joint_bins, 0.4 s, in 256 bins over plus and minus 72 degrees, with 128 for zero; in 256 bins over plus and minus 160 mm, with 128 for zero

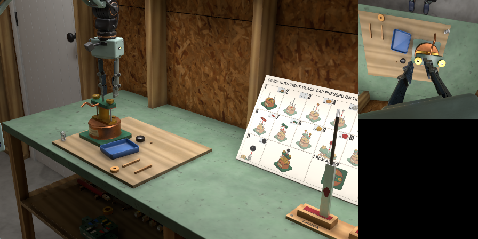R joints 8 37 20 93 -15 53 -6, 556 60 204, -1 1 -100, -39 92 1, 34. Torso joints 427. Base. Camera -305 -1131 650, 66 66 -36, 70 -71 0

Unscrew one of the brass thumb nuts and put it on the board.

113 126 108 128 142 126 206 61 128 128 128 128
